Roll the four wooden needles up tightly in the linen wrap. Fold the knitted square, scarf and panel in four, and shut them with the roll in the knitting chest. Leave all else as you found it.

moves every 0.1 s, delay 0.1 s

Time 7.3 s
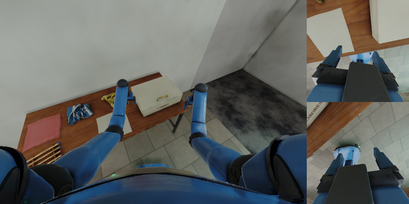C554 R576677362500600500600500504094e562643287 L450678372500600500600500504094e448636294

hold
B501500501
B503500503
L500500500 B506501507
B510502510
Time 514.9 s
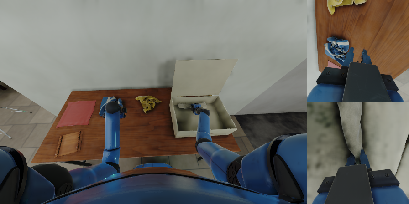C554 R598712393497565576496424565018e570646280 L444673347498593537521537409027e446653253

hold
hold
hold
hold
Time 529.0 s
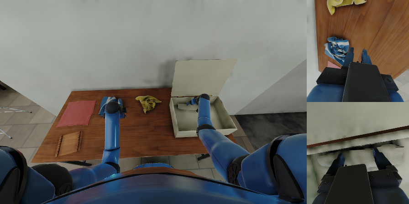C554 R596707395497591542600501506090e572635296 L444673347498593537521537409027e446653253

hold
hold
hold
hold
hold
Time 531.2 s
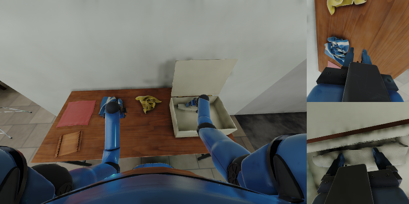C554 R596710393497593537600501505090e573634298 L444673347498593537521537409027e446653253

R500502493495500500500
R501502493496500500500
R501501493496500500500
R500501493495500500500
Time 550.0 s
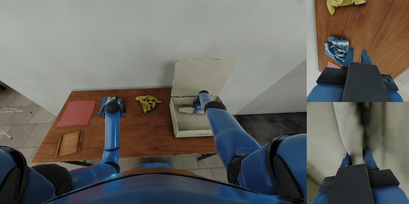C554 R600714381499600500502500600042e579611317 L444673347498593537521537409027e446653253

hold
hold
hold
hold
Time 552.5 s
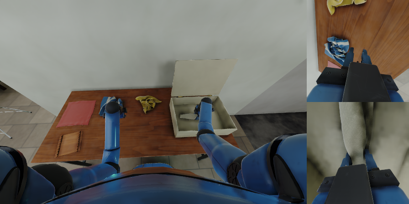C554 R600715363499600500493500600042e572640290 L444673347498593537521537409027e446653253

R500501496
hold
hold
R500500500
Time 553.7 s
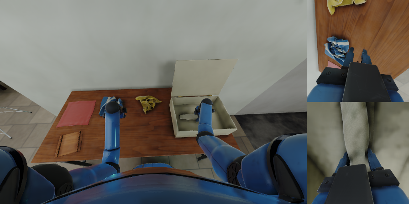C554 R600714361499600500493500600056e572641288 L444673347498593537521537409027e446653253

R500483500
R500478499
R500476499
R500476499
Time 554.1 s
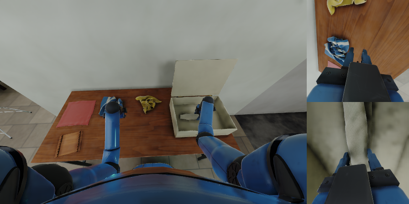C554 R600707361499600500493500600056e571642287 L444673347498593537521537409027e446653253

R500480500
R500486500
R500493500
hold
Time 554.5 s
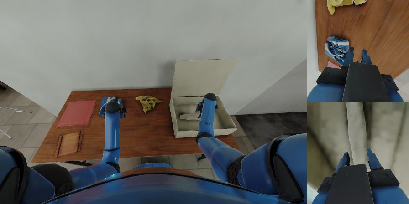C554 R600699361499600500493500600056e571642287 L444673347498593537521537409027e446653253

hold
R500500501500503500503
R500500501500506500505
R500499501500510500500
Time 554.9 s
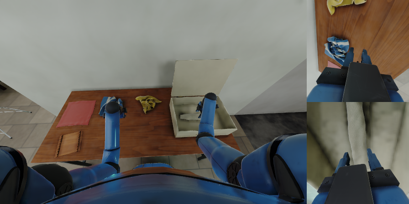C554 R600699361499600500496500600056e571642287 L444673347498593537521537409027e446653253

R500499501500513500504
R500500502500515500500
R499500502500516500504
R499500502500517500500
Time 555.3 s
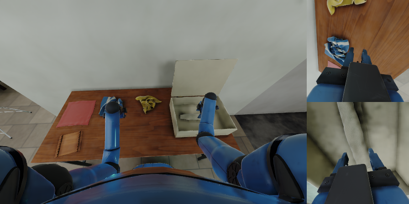C554 R600699362499600500516500599069e571641288 L444673347498593537521537409027e446653253

R500500502500517500504
R500500502500517500500
R499499502500517500504
R499499502500517500500
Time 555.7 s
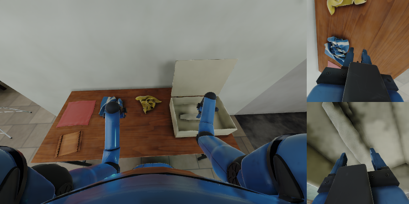C554 R600699363499600500541500591077e572641288 L444673347498593537521537409027e446653253

R499500502500517500504
R500500503500517500500
R500500503500517500500
R499501502500517500500
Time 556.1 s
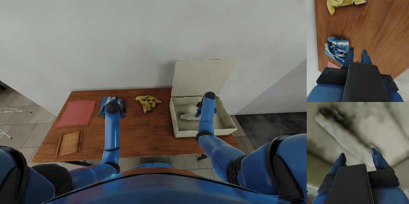C554 R600699364499600500564500577081e572640289 L444673347498593537521537409027e446653253

R499503502499517500504
R500503502499517500500
R500503502500517500500
R499503502500517500500
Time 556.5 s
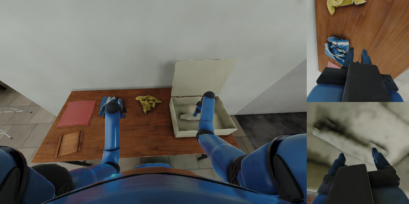C554 R600700365499600500582501558085e572640290 L444673347498593537521537409027e446653253

R499503502500517500504
R500503502500517500500
R500503502500517500500
R500503502500517500500
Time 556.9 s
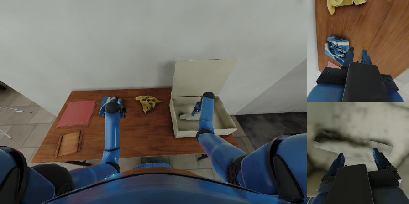C554 R600701366499600500594501534089e572639291 L444673347498593537521537409027e446653253

R500504502500516500503
R500509502500513500500
R499513501500510500500
R499514500500506500500
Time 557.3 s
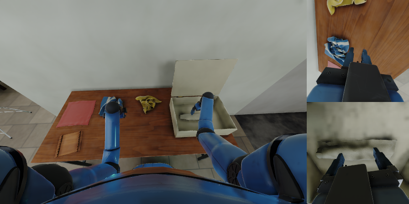C554 R599705367499600500599501513092e572638292 L444673347498593537521537409027e446653253

R500512500
R500507500
R500502500
hold
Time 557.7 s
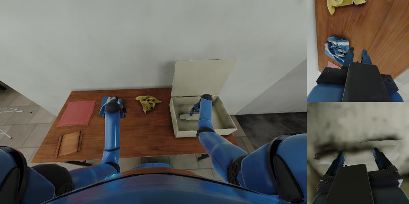C554 R599709367499600500600501509092e572638293 L444673347498593537521537409027e446653253

hold
hold
hold
R500501500
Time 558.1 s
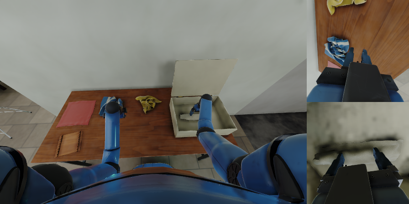C554 R599709367499600500600501509092e572638293 L444673347498593537521537409027e446653253

R500502500
R500503500
R500503499
R500503499
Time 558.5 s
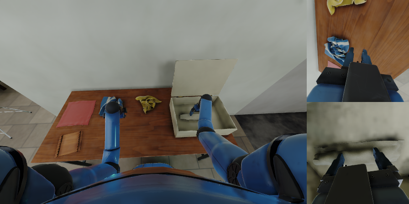C554 R599710367499600500600501509091e573638293 L444673347498593537521537409027e446653253

hold
hold
hold
R501502498
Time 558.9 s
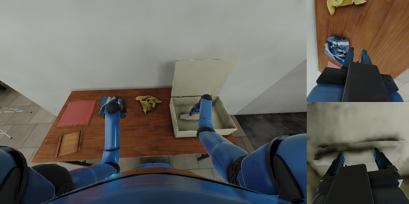C554 R599710367499600500600501509091e573638293 L444673347498593537521537409027e446653253

R501503497
R500503495
R500502493
R501503492
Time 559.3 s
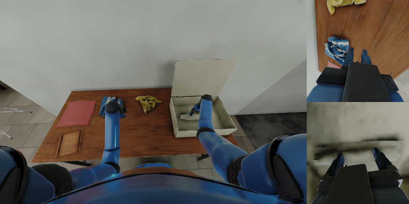C554 R599710366498600500600502509091e573639292 L444673347499593537521537409027e446653253

R501504492
R501504491
R501503491
R501503491
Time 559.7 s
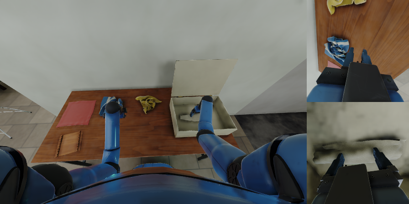C554 R600710364498600500600502509092e572640290 L444673347499593537521537409027e446653254

R501504491
R501503491
R500503492
R500503492
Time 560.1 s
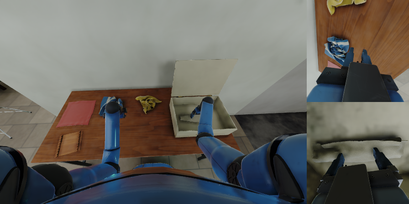C554 R600709360499600500600501509092e571642286 L444673347498593537521537409027e446653254

R501503491
R501503490
R501503491
R500504491
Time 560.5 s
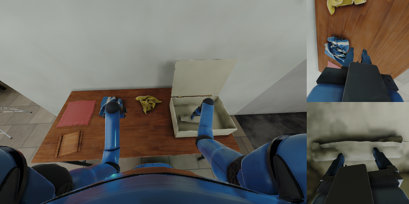C554 R600709357499600501600501509092e570644283 L444673347499593537521537409027e446653254

R500503491
R501503492
R501503493
R500502494
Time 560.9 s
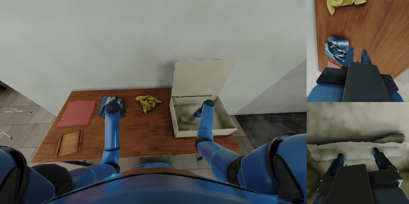C554 R600709354499600500600501509092e570645280 L444673347499593537521537409027e446653254

R500503495
hold
hold
hold
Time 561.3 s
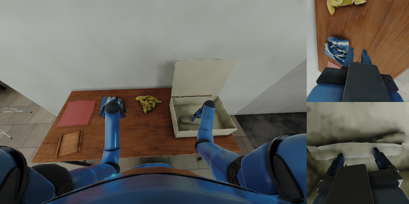C554 R600709353499600500600501509092e570646279 L444673347499593537521537409027e446653254

hold
hold
hold
hold
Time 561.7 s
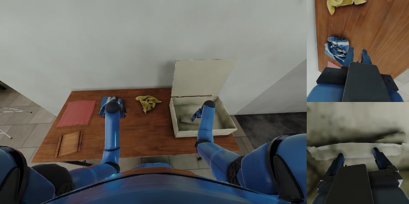C554 R600709353498600500600502509092e570646279 L444673347499593537521537409027e446653254

R500496499500500500500
R500492499500500499500
R501487502
R500484506
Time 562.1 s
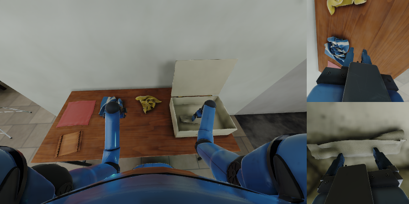C554 R600707352499600500600501509092e569646279 L443673347498593537521537409027e446653253

R499489514
R498498518
R499505513
R500508505
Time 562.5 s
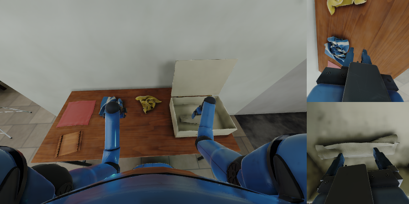C554 R600704359499600500600501509092e571643285 L444673347498593537521537409027e446653253

R500506501
hold
R500499499
hold
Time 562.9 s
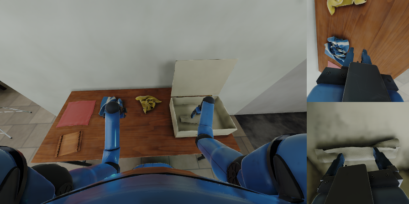C554 R600706359499600500600501509092e570643285 L443673347498593537521537409027e446653253

hold
hold
hold
hold
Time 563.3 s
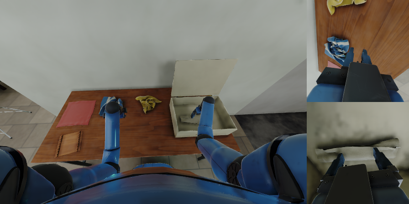C554 R600706359499600500600501509092e571643284 L444673347498593537521537409027e446653253

hold
hold
hold
hold
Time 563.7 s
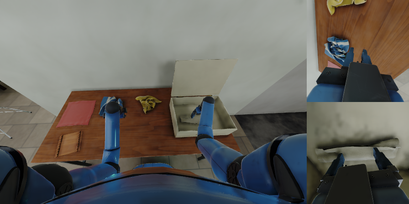C554 R600706359499600500600501509092e571643285 L444673347498593537521537409027e446653253

hold
R500503498
R500506495
R500507494
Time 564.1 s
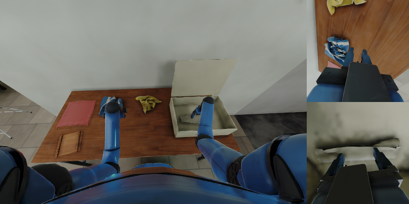C554 R600707358499600500600501509092e570644284 L444673347498593537521537409027e446653253

R500505495
R500503496
hold
hold
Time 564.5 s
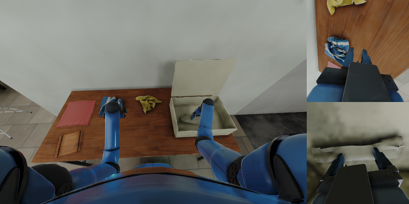C554 R600709357499600501600501509092e570644282 L444673347498593537521537409027e446653253

hold
hold
hold
hold
R500501500
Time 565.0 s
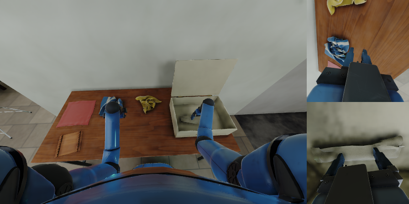C554 R600709357499600500600501509092e570644282 L444673347498593537521537409027e446653253

hold
hold
hold
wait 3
R500501499
